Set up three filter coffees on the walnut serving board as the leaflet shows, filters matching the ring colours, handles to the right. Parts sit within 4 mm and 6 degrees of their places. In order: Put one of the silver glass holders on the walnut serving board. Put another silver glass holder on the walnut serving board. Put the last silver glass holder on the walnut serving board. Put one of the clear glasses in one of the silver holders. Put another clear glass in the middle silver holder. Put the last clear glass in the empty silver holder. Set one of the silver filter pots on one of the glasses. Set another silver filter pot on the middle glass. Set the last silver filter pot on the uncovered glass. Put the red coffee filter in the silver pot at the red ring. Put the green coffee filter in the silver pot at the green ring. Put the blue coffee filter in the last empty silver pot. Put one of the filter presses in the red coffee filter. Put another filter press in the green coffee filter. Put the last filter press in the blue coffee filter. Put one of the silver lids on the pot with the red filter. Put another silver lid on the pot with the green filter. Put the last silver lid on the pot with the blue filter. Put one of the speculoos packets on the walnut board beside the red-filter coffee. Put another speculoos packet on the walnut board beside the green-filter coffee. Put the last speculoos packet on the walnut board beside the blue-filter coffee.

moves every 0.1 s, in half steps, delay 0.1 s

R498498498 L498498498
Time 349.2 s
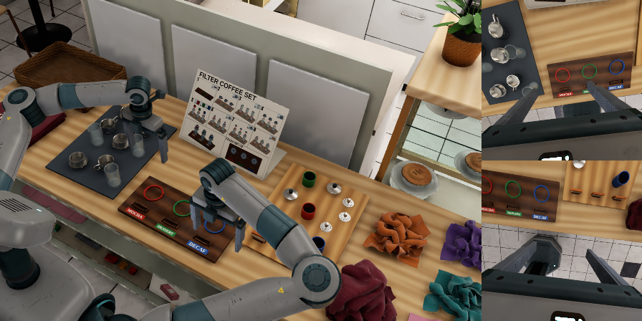C547 R492781433500600500586500449128e547725369 L430789522500600500586500449128e346731511

B503502500
B510506502
B520511503
B530517505
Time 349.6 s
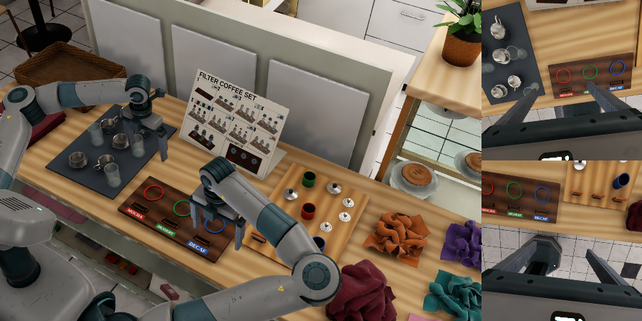C547 R492780436500600500586501449128e547725371 L430788525500600500586500449128e346731513

B538521506
B543525507
B546527507
B548528507
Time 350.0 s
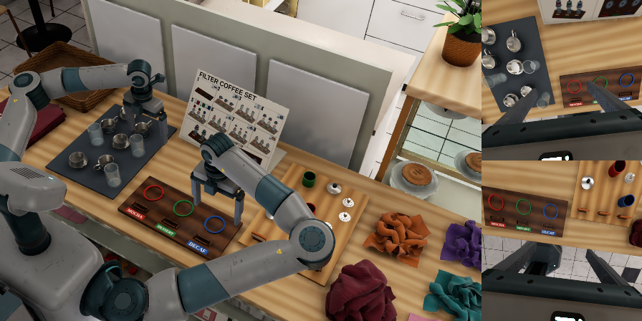C547 R491781459500600500587500451128e547725393 L427789547500600500587500451128e344731530

B547527508
B544525507
B540522506
B533518505
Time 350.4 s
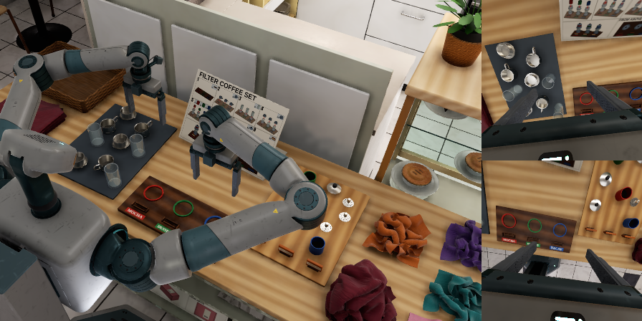C547 R489781484500600500588500453128e546725419 L423789571500600500588500453128e340731553

B524514504
B514508503
hold
hold
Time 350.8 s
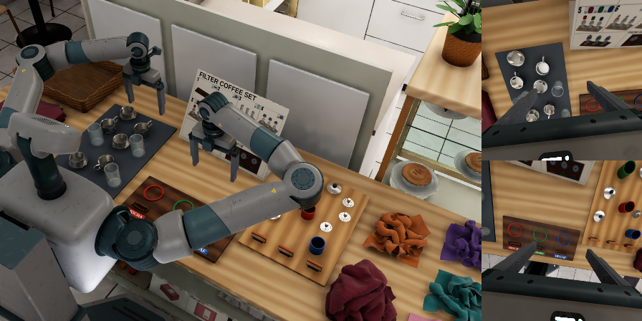C547 R487780496500600499589500454128e546725434 L420789582500600500589500454128e337731565

hold
hold
hold
hold
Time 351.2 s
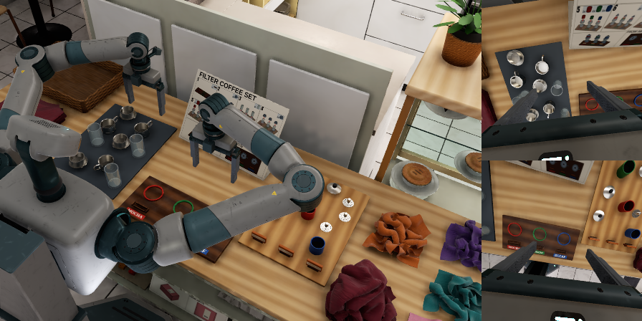C547 R488780495500600500589500454128e546725434 L421789581500600500589500454128e338731565

hold
hold
hold
hold
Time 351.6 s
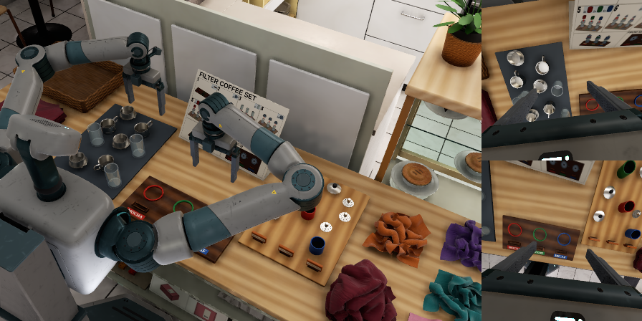C547 R488780495500600500589500454128e546725434 L421789581500600500589500454128e338731565

hold
R510490492 L498482498500500500460
R524482480 L498460498500500500460
R552480459 L498426498500500500465
R578486439 L499400496
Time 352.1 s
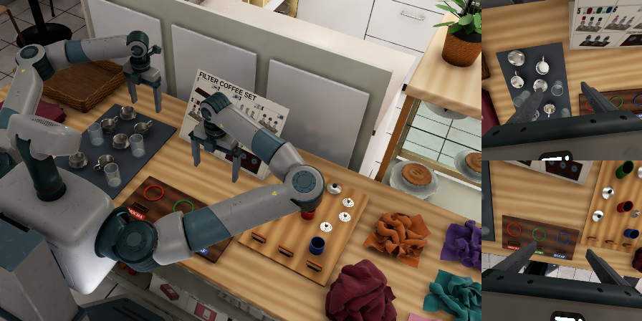C547 R490779494500600500589500454128e546725432 L421786581500600500589500454088e338730565

R597494426e527528385 L499380496502504500500
R604500419e522530378 L495374493500510500500e514422478
R606506419e514534379 L487374492500518500500e507408473
R606508419e509536382 L478376486500524500500e496400465
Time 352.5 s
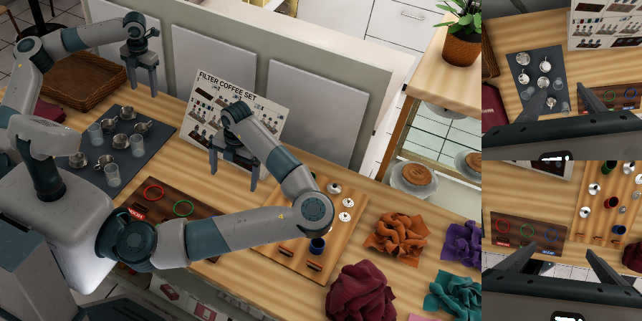C547 R506778483499600500589501454128e551729413 L421767581500600500588500452079e340720562

R606512421 L462382475500528500500e478404462
R606514419 L446396464500530500500e460414460
R604518421 L424428450500528500500e430430461
R604520421 L409466439500528500500e410460470
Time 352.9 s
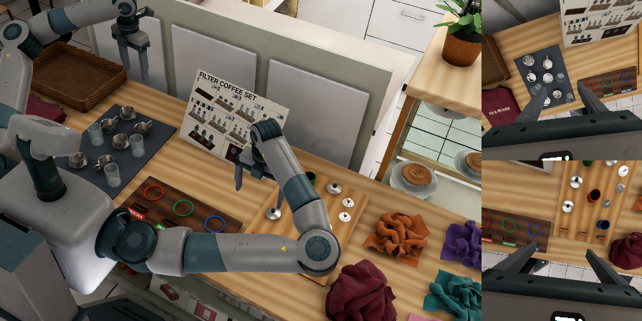C547 R525780469499600500589501454128e551736391 L415746577500600500579500438079e336702556

R599526424 L402510436500528500500
R594530430 L405546438500528500500
R573532446 L417574444498528500500
R547528466 L428590450498528502500
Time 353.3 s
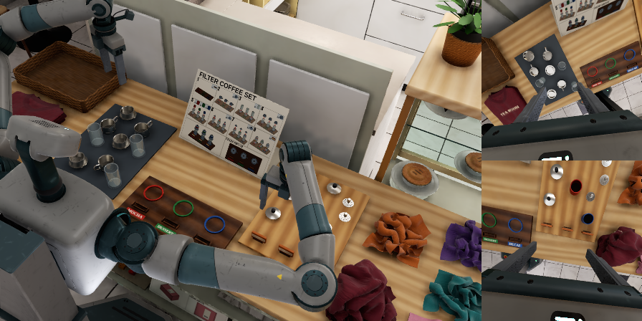C547 R543785455499600500589501454128e549742374 L399745566501600501566501425079e318699552

R521518483 L436602458498530502500e432558506
L444608463498530502500e440558505
L451614467498528500500e448562505
L459616470498528500500e456564506
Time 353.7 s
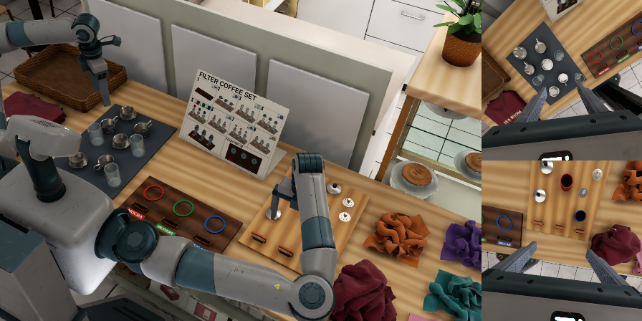C547 R550789451499600500589501454128e547744369 L388762558500600501552501414079e304709552

R498498500 L467620478498528500500e466570510
L475620483500528500500e475578514
L480624486500528500500e483576513
L486624489500528500500e490570512
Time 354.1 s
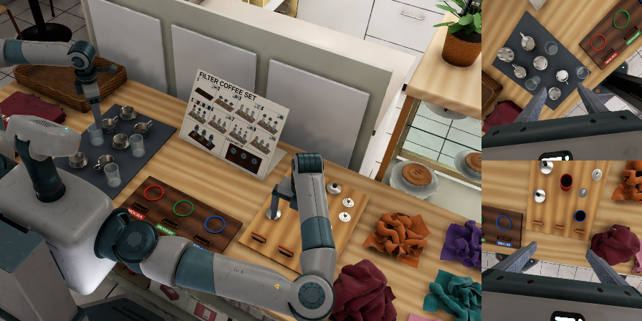C547 R550789451500600500589500454128e547744369 L382784554500600500536500407079e297721554

L491624494500530500500e496562511
L494624497500530500500
L498622498500528498500
L498616498500528498500
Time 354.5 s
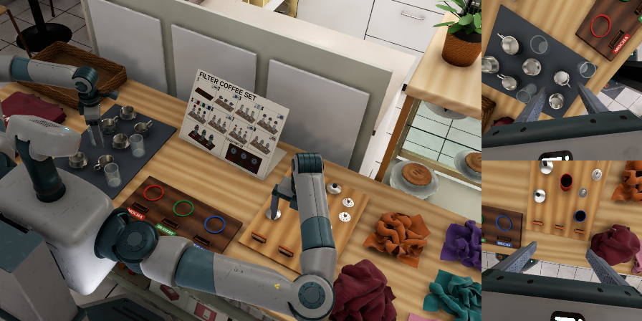C547 R550789451500600500589500454128e547744369 L380806553499600500518500402079e296733556

L498594498500524498500
L498566500500518500500
L498534500
L498514498
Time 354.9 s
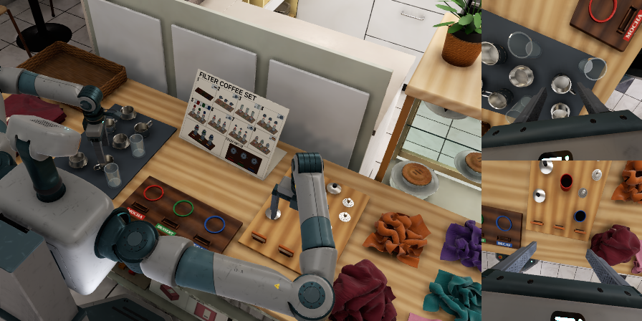C547 R550789451500600500589500454128e547744369 L380824553500600500503500400079e297743557

hold
hold
hold
hold
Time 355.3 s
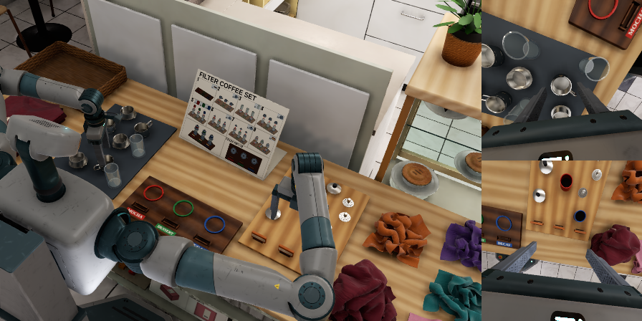C547 R550789451500600500589500454128e547744369 L380826553500600500502500400079e297744558

hold
R496496497 L496498499
hold
hold
R496496499
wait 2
L496516499500500498500
L496536499
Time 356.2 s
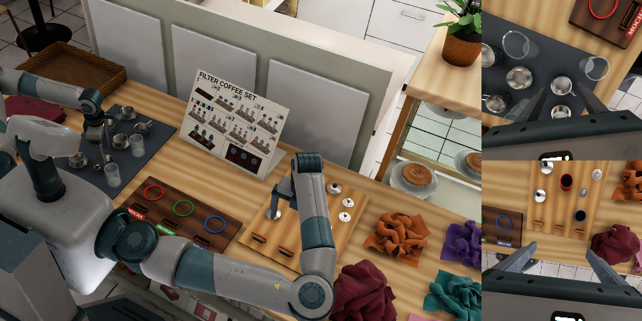C547 R550789451500600500589500454128e547744369 L380826553500600500502500400079e297744557

L496550499e504518503
L500550500e509520506
L500536500
L498520500
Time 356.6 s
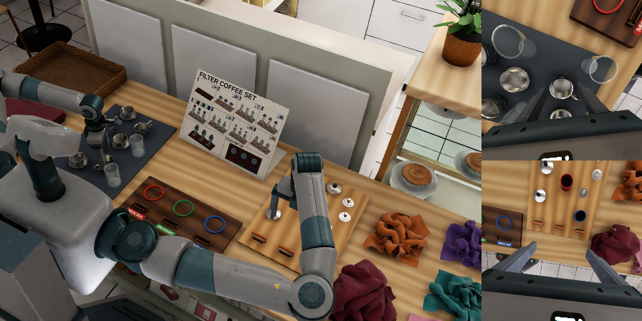C547 R550789451500600500589500454128e547744369 L380834553500600500502500400079e297747558

L498508500
hold
hold
L498498500500500500478
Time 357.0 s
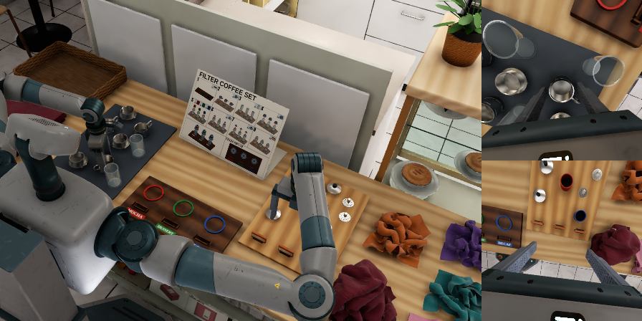C547 R550789450500600500589500454128e547743368 L380837553500600500502500400079e297748558

hold
hold
hold
L498496498
L498482498500500500496
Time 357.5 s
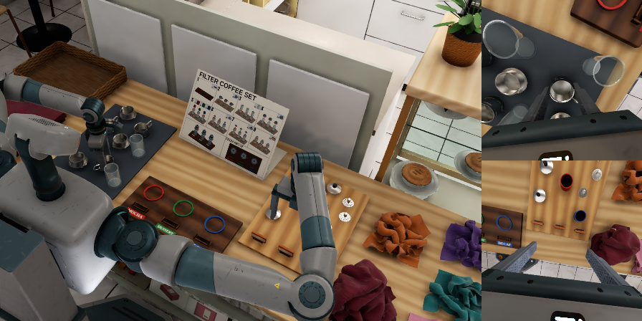C547 R550789451500600500589500454128e547743368 L380837553500600500502500400060e297748558

L498462500
L498430500
L498406498
L507390493500492500500e505442497
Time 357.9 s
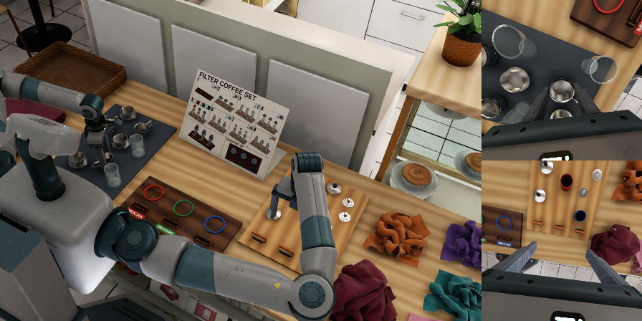C547 R550789451500600500589500454128e547743368 L380831553500600500502500400060e297746557

L519392485500484500500
L546412470500472500500
L569436455500464500500
L588462443500460500500
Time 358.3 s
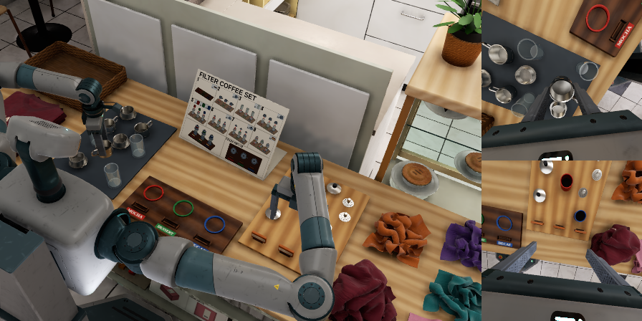C547 R550789451500600500589500454128e547745369 L384812551501600500511500401060e299736557

L595478438500458500500
L597490436498456500500e626476525
L597496436498456500500e622478520
L597500436498456498500e626484512
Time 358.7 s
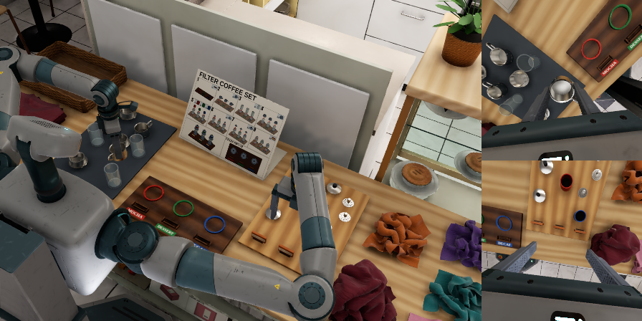C547 R550789451500600500589500454128e547745369 L400808541500600501536501407060e319731563

L597504436500456498500e627490507
L597508436500456498500e626494500
L597510436500456498500e625498494
L597512436498458498500e622498487
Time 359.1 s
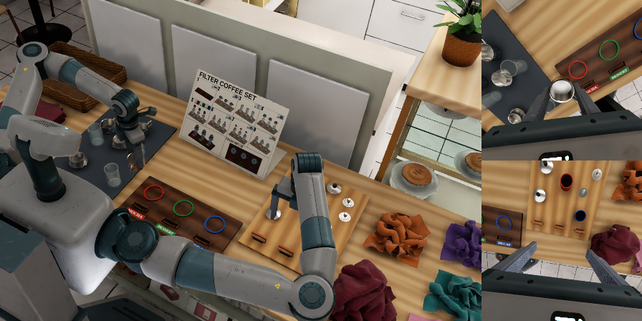C547 R550789450500600500589500454128e547744369 L418808530499600501560501420060e342727564

L595512436498458498500e621502481
L595514436500456498500
L595516436500456498500
L595518438500456498500
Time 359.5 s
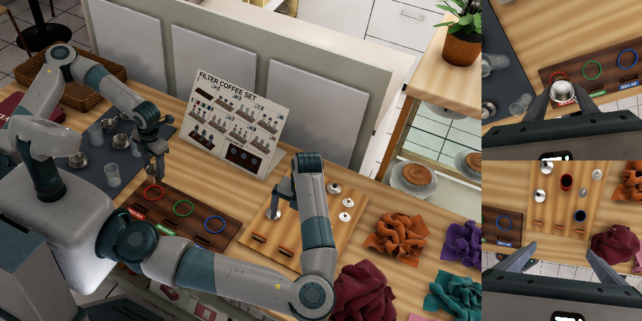C547 R550789451500600500589500454128e547744369 L436811518500600500579500439060e365727561

L595520438500456498500
L594522440500456498500
L595522438500458498500e607518450
L595524438498458498500e601516445
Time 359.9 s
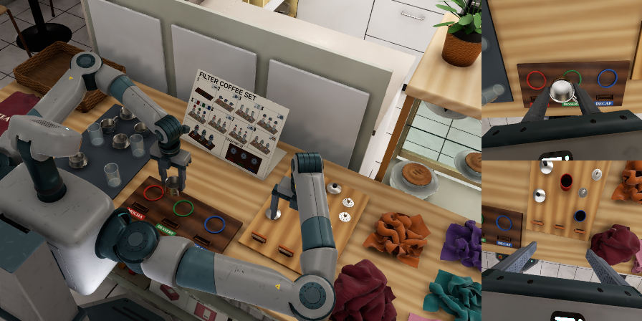C547 R550789450500600500589500454128e547744369 L453815507499600500593501463060e385730554

L595526438500458498500
L594528440500456498500
L592530439500456498500
L590534441501456496500
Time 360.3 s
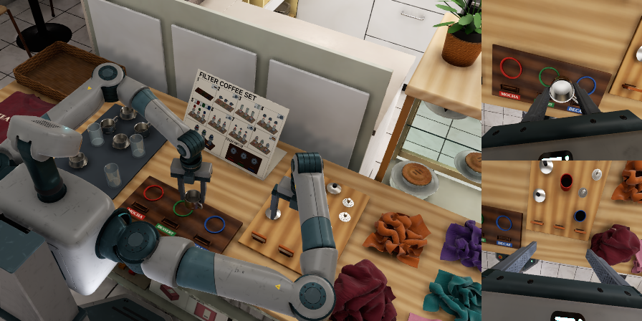C547 R550789450500600500589500454128e547744369 L471820496499600500599501489060e404733544

R496498499 L583538446501458496500
L560540462501464496500
L532538479500474498500
L511526494500484498500
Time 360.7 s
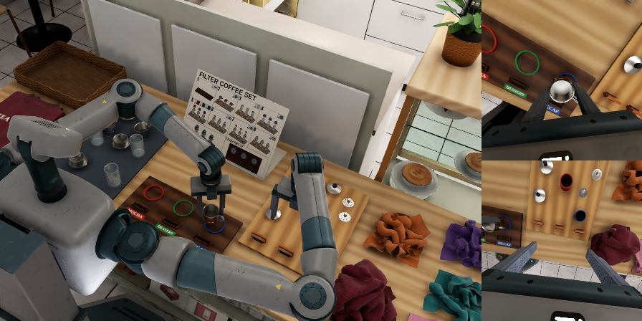C547 R550789450500600500589500454128e547744369 L486827487499600500599501516060e417739532

hold
hold
hold
hold
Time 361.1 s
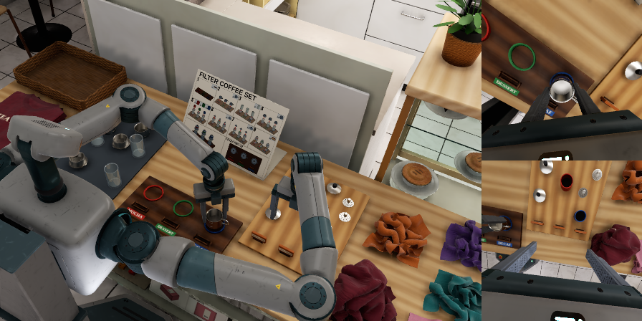C547 R550789451500600500589500454128e547744369 L488830486500600500597500523060e419741531

L498508500
L498516500e505506495
L498520500
L498518500
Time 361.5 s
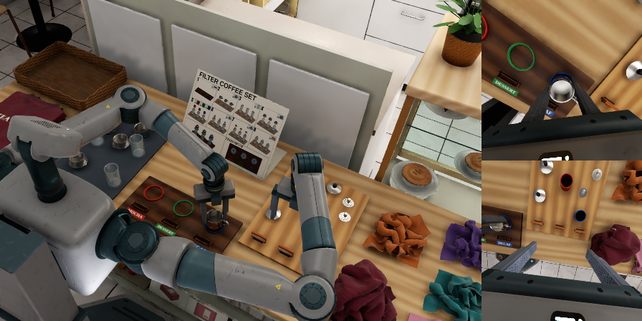C547 R550789450500600500589500454128e547744369 L488832486500600500597500523060e419742531

L498512500
L498506500
L496502499
L496502499500500500515
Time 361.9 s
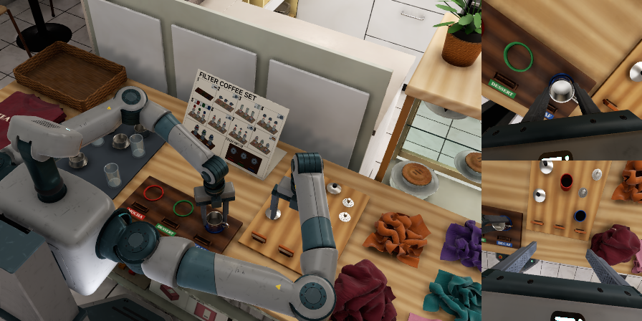C547 R550789450500600500589500454128e547744369 L488835486500600500597500522060e419743531

hold
hold
hold
L498496500
L498482500
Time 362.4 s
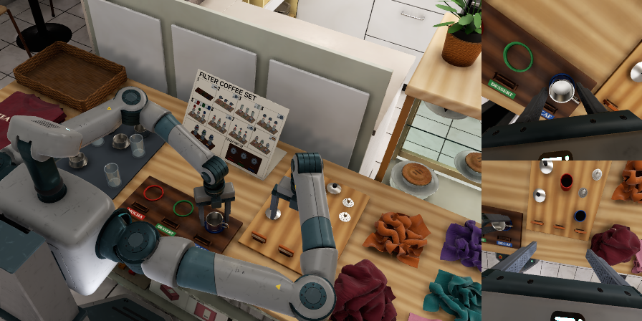C547 R550789450500600500589500454128e547744369 L488835486500600500597500522075e419744531

L496462501
L490432508500502500500
L482408521500504500500
L463408546500510500500
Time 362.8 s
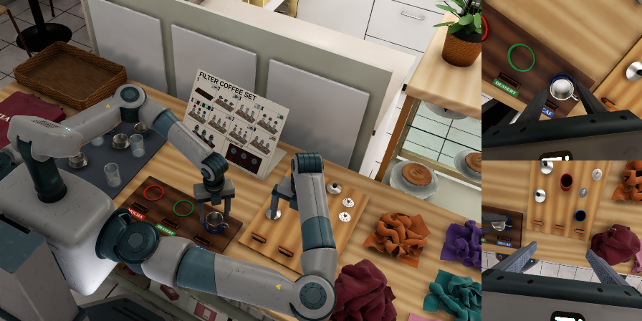C547 R550789450500600500589500454128e547744369 L488830486500600500598500522075e418740531

L447420570500512500500e436448551
L435442590500514500500
L430456597500516500504
L425470600500516500500
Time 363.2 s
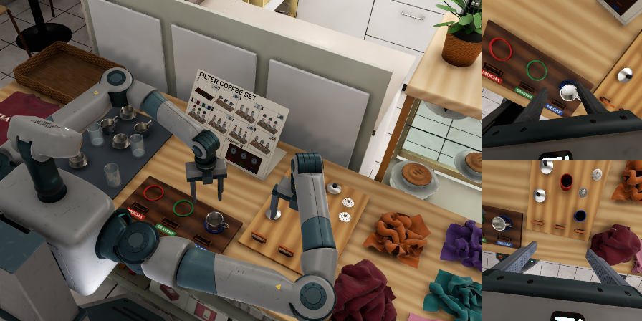C547 R550789451500600500589500454128e547744369 L480815498501600500599499516075e407731540

L425478600500516502500
L425484602500514502500
L425488602500514502500e408498548
L422494604500514500500e407498544
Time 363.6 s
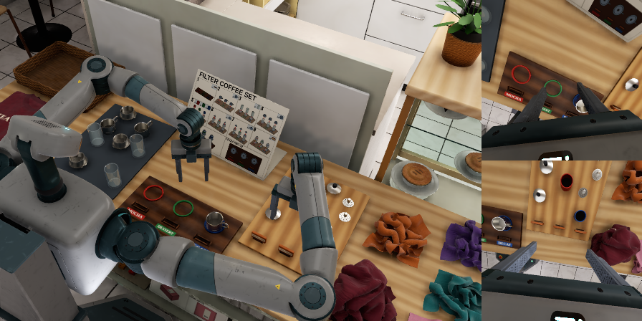C547 R550789451500600500589500454128e547744369 L467811516501600500600499506079e390729551

L422496604502516500500
L422500604502516500500
L425502602502516502500
L425506602500514502500
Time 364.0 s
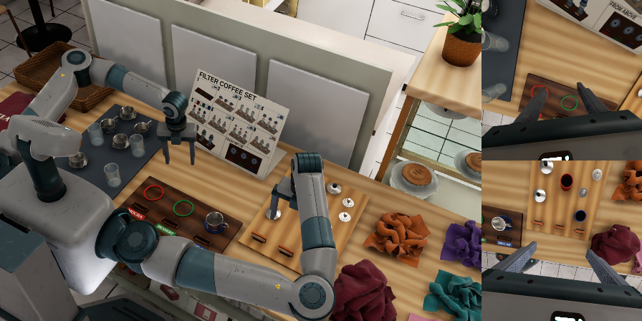C547 R550789450500600500589500454128e547744369 L454810535501600500600499496079e372729559

L425508602500514500500
L422510604500514500500e418512518
L424510604502516500500
L424512604502516500500
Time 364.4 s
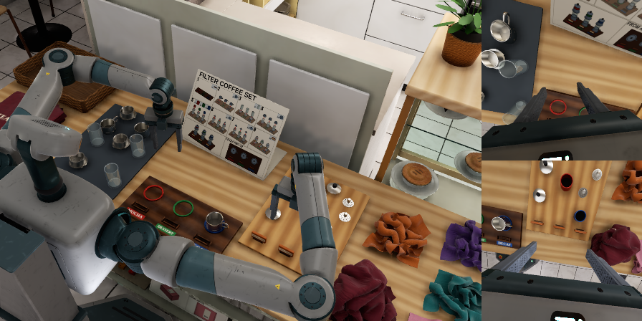C547 R550789451500600500589500454128e547744369 L440812553501600500599499487079e356732564

L425514602502516500500
L425518602500514500500
L425520602500514500500
L425524600502514500500e449522503
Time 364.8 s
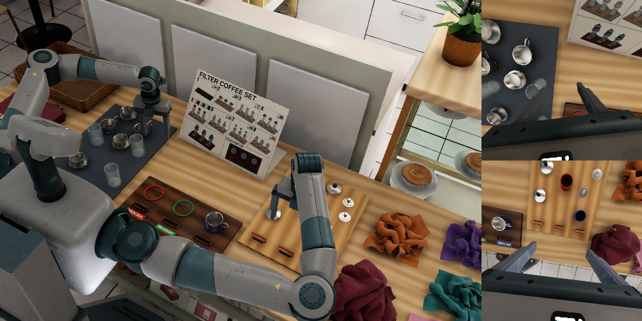C547 R550789450500600500589500454128e547744369 L427815572501600500597499477079e342735565

L427528601502516500500e455516500
L428534597502516500500
L433540590502514500500
L449538568502512500500
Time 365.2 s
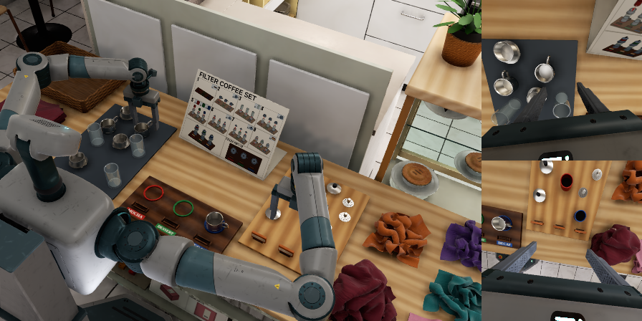C547 R550789450500600500589500454128e547744368 L414820590501600500595499468079e333739566

L466534545502510500500
L482522521
L493508507
hold
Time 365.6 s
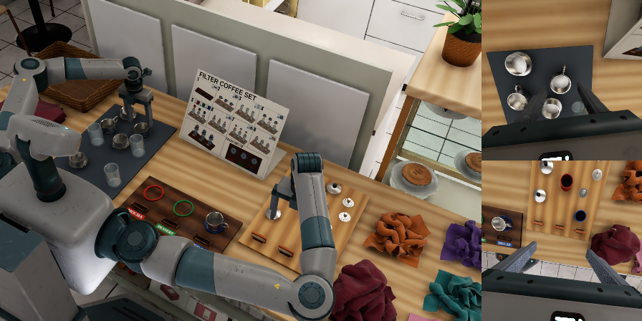C547 R550789451500600500589500454128e547744369 L407826600500600500592500461079e330744566

hold
L497516504
L499536508
L497550506
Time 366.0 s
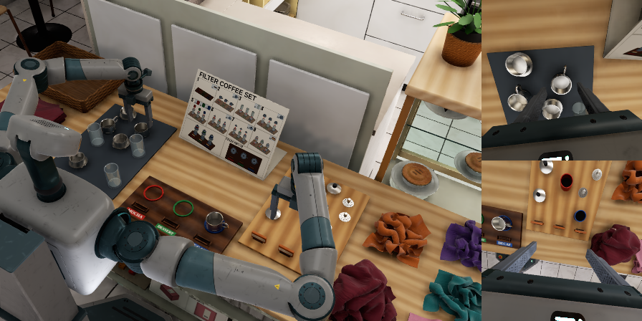C547 R550789450500600500589500454128e547744369 L407827600500600500592500461079e330744566

L498550502
L498536500
L498520500
L498506500
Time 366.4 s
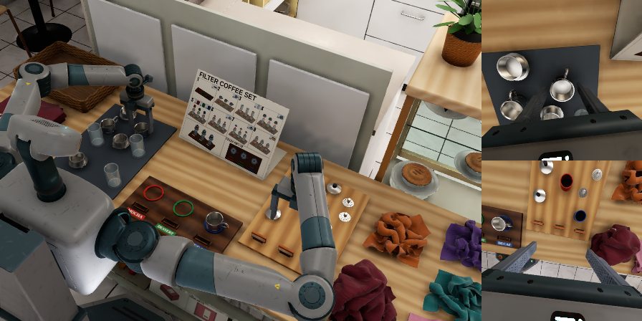C547 R550789451500600500589500454128e547744369 L407836601500600500592500461079e332749566

hold
hold
L498500500500500500478
hold
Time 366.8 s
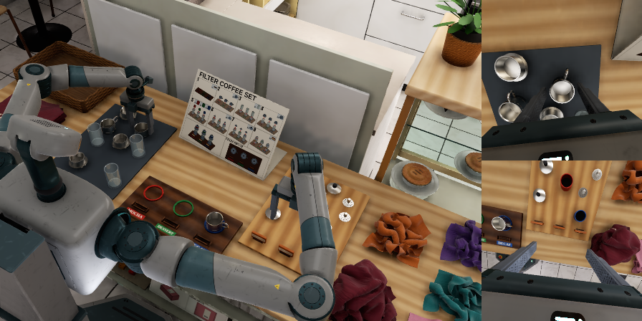C547 R550789450500600500589500454128e547744369 L407837601500600500592500461079e332750566

hold
hold
L496490497500504500500
L496474497500510500496e502484500
Re500492502 L501444494500518500500e500468500
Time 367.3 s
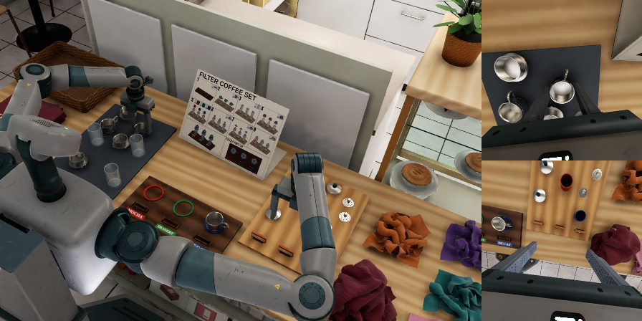C547 R550789450500600500589500454128e547744369 L407837601500600500592500461060e332750566

L504414487500526500500e498452498
L514396470500532500500
L523392449500534500500
L535402429500536500500
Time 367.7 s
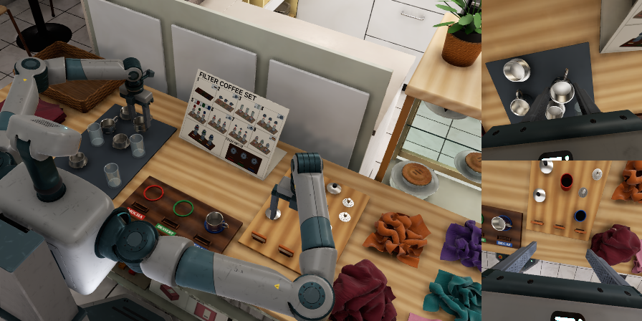C547 R550789450500600500589500454128e547745368 L408824599500600501585500448060e331742566

L542422412500536500500
L549444399498536502500e533464498
L554462392498536502500
L555478388498534500500
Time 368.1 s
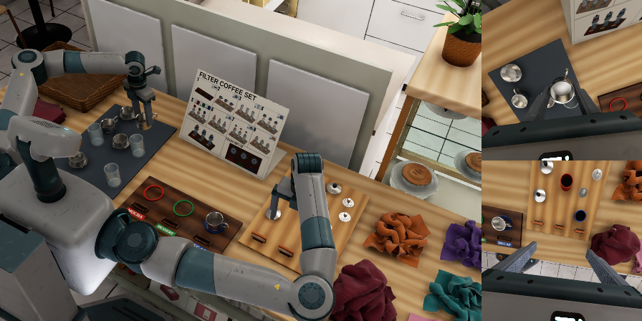C547 R550789450500600500589500454128e547745369 L416809585500600501572501430060e333734565

L555492386498534500500
L555502386498536500500
L557508386498536500500e567500498
L557514388498536500500e570502496
